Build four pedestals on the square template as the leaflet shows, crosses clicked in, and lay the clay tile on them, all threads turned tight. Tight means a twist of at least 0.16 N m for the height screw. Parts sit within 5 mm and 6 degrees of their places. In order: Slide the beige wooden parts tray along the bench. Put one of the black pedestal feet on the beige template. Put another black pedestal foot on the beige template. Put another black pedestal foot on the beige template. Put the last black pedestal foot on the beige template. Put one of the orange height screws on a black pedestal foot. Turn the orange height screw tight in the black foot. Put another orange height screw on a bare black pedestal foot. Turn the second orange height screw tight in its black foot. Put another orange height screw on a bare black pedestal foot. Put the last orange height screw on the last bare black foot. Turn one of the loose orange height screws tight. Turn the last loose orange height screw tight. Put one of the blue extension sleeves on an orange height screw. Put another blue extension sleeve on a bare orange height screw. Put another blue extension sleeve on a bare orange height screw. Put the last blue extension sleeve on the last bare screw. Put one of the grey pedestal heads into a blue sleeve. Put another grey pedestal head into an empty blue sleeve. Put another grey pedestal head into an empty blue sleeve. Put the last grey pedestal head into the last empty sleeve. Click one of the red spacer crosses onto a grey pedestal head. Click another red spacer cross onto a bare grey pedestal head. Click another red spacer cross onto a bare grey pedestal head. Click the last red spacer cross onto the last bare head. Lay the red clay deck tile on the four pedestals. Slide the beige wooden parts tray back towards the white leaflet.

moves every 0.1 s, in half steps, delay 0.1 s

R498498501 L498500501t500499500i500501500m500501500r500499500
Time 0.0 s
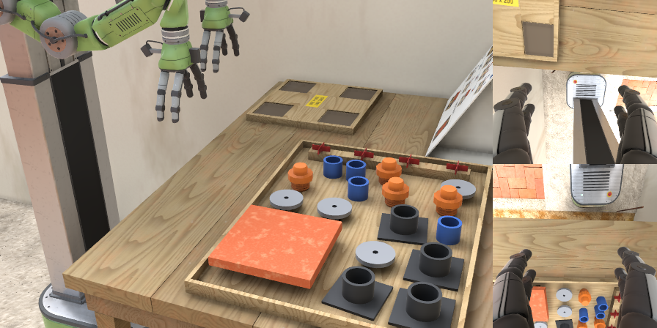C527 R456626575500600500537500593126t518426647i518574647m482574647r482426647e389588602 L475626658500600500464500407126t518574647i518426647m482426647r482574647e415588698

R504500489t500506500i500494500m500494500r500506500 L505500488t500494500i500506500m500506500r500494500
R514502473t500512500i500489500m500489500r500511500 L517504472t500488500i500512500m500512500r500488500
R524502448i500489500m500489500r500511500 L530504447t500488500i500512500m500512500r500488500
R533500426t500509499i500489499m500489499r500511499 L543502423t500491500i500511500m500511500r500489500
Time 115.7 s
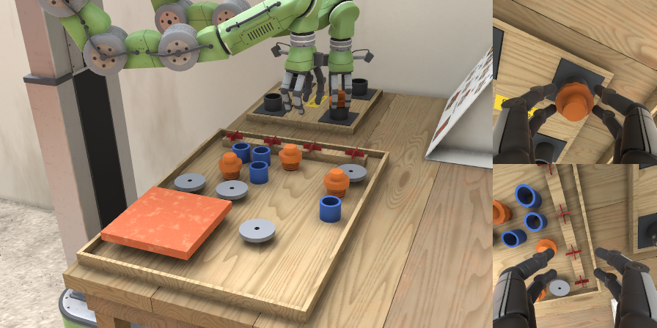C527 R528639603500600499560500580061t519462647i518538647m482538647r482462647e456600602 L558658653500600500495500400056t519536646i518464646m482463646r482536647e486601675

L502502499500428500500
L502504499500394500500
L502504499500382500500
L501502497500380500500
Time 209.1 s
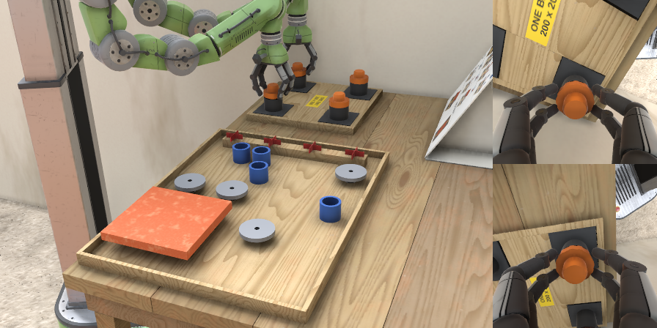C527 R512658675500600500412501548050t518467646i518533646m482532647r482467647e447615637 L534658722500600500400500497049t519532646i518467647m482467646r482533647e461618716

R496498497500498500500t500505500i500495500m500494500r500505500 L498498496i500505500m500505500r500495500
Rt500499500i500499500m500499500r500499500 Lt499500500i500501500m500501500r500499500
Rt500504499i500495499m500493498r500506499 Lt500496499i500507498m500507498r500493498
R499500498500508500500t500508498i500489497m500487496r500513497 L497500499500510500500t500492498i500513497m500512497r500487497
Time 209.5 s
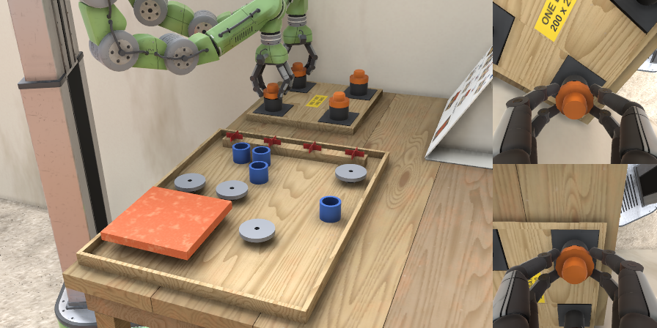C527 R512658675500600499408500540045t518470647i518530647m482530647r482469647e447614637 L534658722500600500401500488045t519530647i518469647m482470647r482530647e461618716

R499500498500540500500t500512497i500485496m500483495r500518495 L497500499500546500500t500489497i500516496m500516496r500484496
R500500500500574500500 L497500499500584500500
R499500498502592499500r500516496 L497500499500602500500
R499500498502594499500 L497500499500606500500m500514497
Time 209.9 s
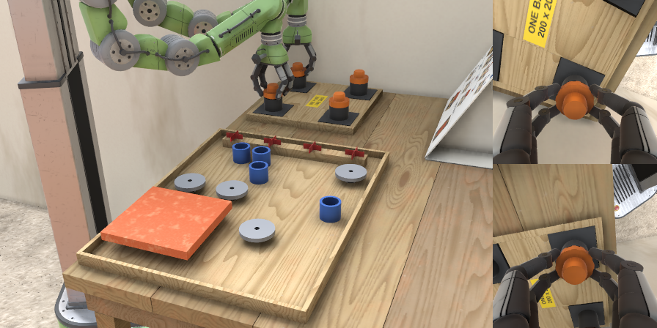C527 R512658676500600499423500563042t518471646i518529646m482529647r482471646e448615638 L534658722500600500402500518042t519529646i518471646m482471646r482529646e460617716

R501500497500594500500 L497500499500606500500
R499500498500594500500 L499500498500608500500
R501500497500594500500 L499500498500606500500
R498500496500594500500 L499500498500606500500
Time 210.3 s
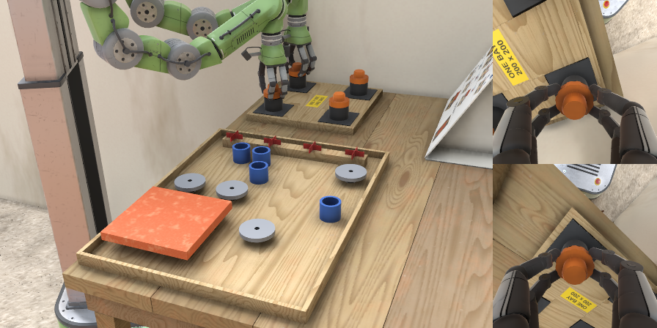C527 R512658676500600500479500598042t518471646i518529646m482529647r482471646e449618638 L534658722500600500442500581042t519528646i518471646m482471646r482529646e460615716

R498500496499594498500e500500500 L497500499502606499500e498496501
R498500496499594498500 L497500499502606499500
R500500496500594500500 L499500498500606500500
R500500496502594499500 L499500498500608500500
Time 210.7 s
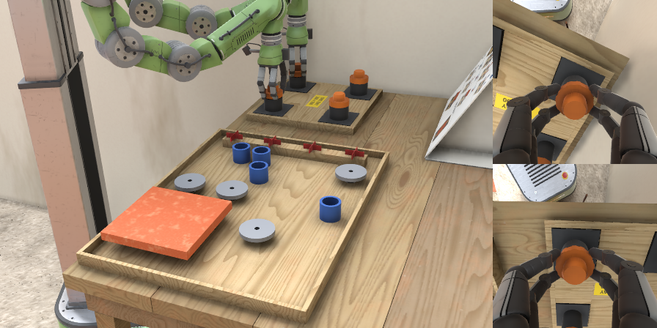C527 R512658675500600499545501589042t518471646i518529646m482529647r482471646e449620638 L534658722500600500514500599042t519528646i518471646m482471646r482529646e459614716

R500500496500596500500 L499500498502608499500
R498500496500586500500 L499500498502596499500
R498500496500552500500 L499500498500558500500
R498500496499520498500t500507499i500490498m500489498r500511498 L497498499500522500500t500493499i500511498m500510498r500490498
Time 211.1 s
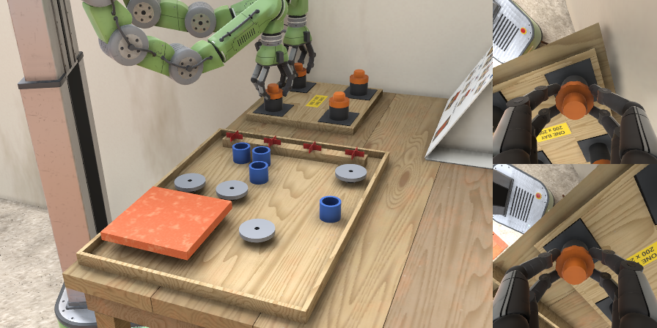C527 R512658675500600500590500543042t518471646i518529646m482529647r482471646e450622638 L534658722500600500578500563042t519528646i518471646m482471646r482528646e458611716

R498498496t500502500i500497500m500497500r500503500 Lt500498500i500503500m500503500r500497500
Rt500499500i500501500m500501500r500499500e499502503 Lt500501500i500499500m500499500r500501500e497486499
Rt500499500i500501500m500501500r500499500 Lt500501500i500499500m500499500r500501500
Rt500498500i500502500m500502500r500498500 Lt500502500i500498500m500498500r500502500
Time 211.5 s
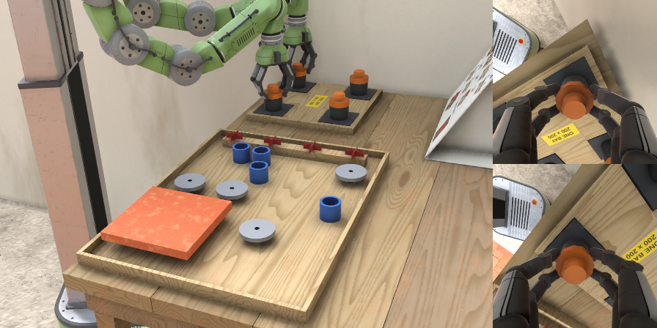C527 R512658675500600500594500534044t519470647i518530646m482530647r482470647e449623638 L534658722500600500583500555044t519529646i518470647m482470647r482530647e458610716

Rt500498500i500502500m500502500r500498500 Lt500502500i500498500m500498500r500502500
Rt500494500i500505500m500506500r500495500 Lt500506500i500494500m500494500r500506500
Ri500506500 Lr500507500
Ri500504500 Li500496500r500505500
Lr500502500
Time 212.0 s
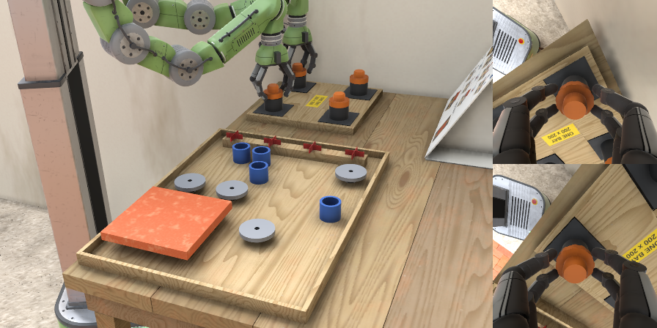C527 R512658675500600499594500534054t519465647i518535646m482535647r482465647e449623638 L534658722500600500583500555054t519535646i518465647m482465647r482535647e458609716

R499498498500490500500 L499498498500490500500
R497498499501458502500 L498498496500454500500
R497500499501426502500 L498498496500416500500
R497500499500410500500 L498498496500398500500
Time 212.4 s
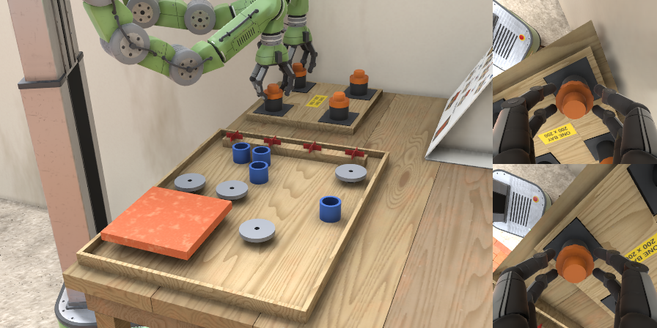C527 R512658675500600500589500546057t519464646i518537646m482537647r482464647e450622638 L534658722500600500575500566057t519536646i518463647m482464647r482537647e458609716

R497500499500406500500 L499498498500394500500
R497498499500406500500 L499498498500394500500t499500500
R498498496500406500500 L497500499500394500500
R498500496500406500500 L497500499500394500500
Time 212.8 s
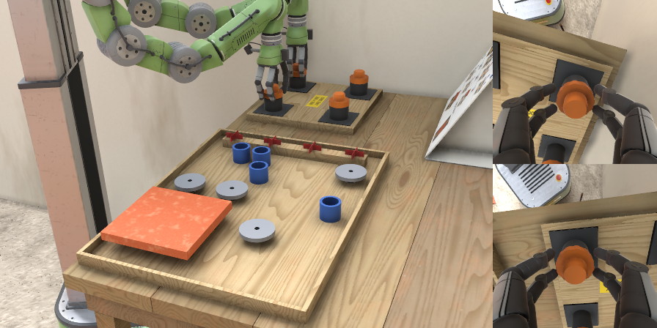C527 R512658675500600499542501591057t519464646i518537646m482537647r482464647e449620638 L534658722500600500510500599057t519536646i518463647m482464647r482537647e459612716

R499500498500408500500 L498498496500394500500
R497500499500406500500 L499498498500394500500
R497498499500406500500 L497500499500394500500
R497498499500406500500 L497498499500394500500
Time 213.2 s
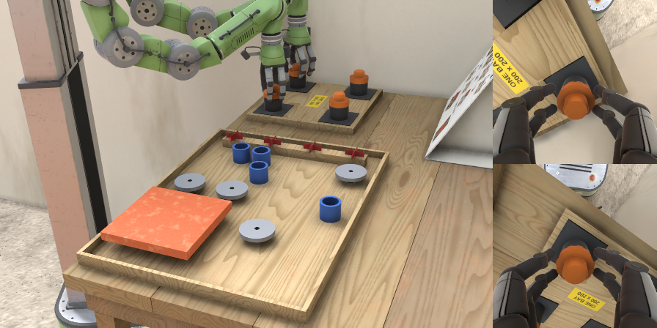C527 R512658675500600499476501597057t519464646i518537646m482537647r482464647e448618638 L534658722500600500439500579057t518536646i518463647m482464647r482537647e459615716

R499498498500406500500t500503500i500497500m500496500r500503500 L499498498500394500500t500497500i500503500m500503500r500497500
R498500496500406500500t500505500i500495500m500495500r500505500 L499498498500394500500t500495500i500505500m500505500r500495500
R498500496500416500500m500495500r500505500 L498498496500404500500r500495500
R499500498500448500500t500505500i500495500m500494500r500505500 L497498499500440500500t500495500i500505500m500505500r500495500
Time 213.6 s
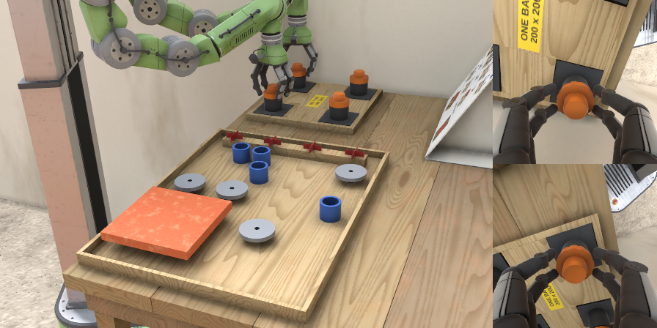C527 R512658675500600499420500560053t519466647i518535646m482534647r482466647e448615637 L534658722500600500401500514053t518534646i518465647m482465647r482535647e460617716

R497498499t500505500i500495500m500494500r500505500 Lt500495500i500505500m500505500r500495500
Rt500505500i500495500m500498500r500505500 Lt500495500i500505500m500505500r500495500
Rt500499500i500495500r500501500 Lt500501500i500505500m500501500r500499500
R499500498500508500500t500503499i500496499m500494498r500505498 L499500498500510500500t500497499i500505499m500505499r500495499
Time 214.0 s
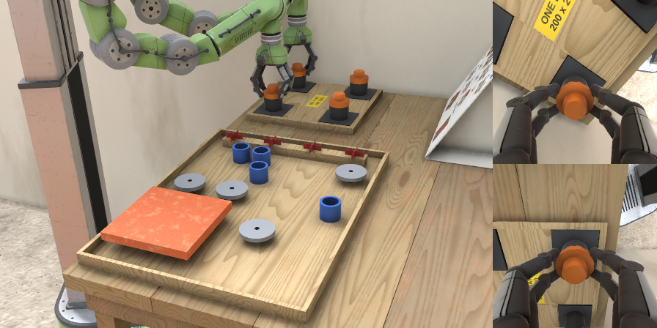C527 R512658675500600499408500540044t519470647i518530647m482531647r482470647e447615637 L534658722500600500401500488044t518530647i518470647m482469647r482531647e461618716

R499500498500542500500t500507498i500490498m500487497r500511497 L498500496500546500500t500492498i500510497m500511497r500489497
R499500498500574500500t500512497i500485496m500482495r500517495 L498502496500584500500t500488497i500515496m500516496r500483496
R499500498502592499500 L498500496500604500500i500515496r500483496
R499500498502594499500r500516496 L497500499502606499500r500484496
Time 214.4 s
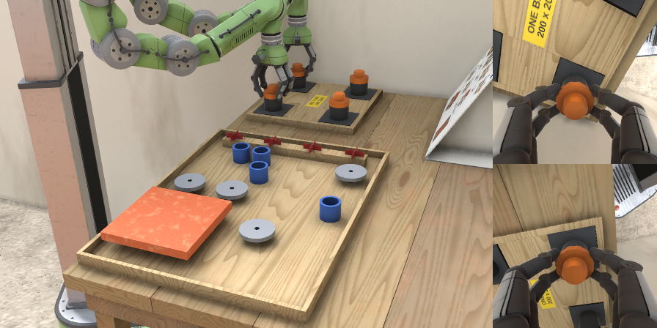C527 R512659675500600499423500563042t519471646i518529646m482529647r482471646e448616637 L534658722500600500402500518042t518529646i518472646m482471646r482530646e460617716

R499500498500594500500 L497500499501606497500
R499500498500594500500 L499500498500606500500
R499500498500594500500 L499500498500606500500
R501500497500594500500 L499500498500606500500
